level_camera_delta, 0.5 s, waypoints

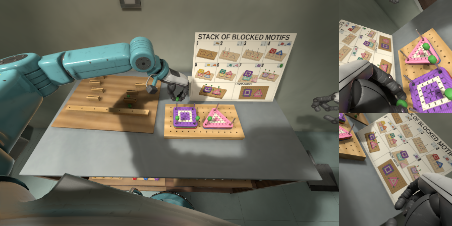R 552 399 272, -7 99 10, -50 -12 86, 9, tips 18 30 107, 18 64 107, 7 43 74. L 30 395 352, 0 100 1, -95 0 -32, 8, tips 15 -35 125, 25 -58 126, 6 -58 125. Base. Head 14 55. Camera 521, 0 82 57, 100 0 0

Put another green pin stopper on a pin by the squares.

R500500500500500499501t500500500i500500500m500500500 L500520498499501500492t501491498i499506499m501502499 B500500500 E500500
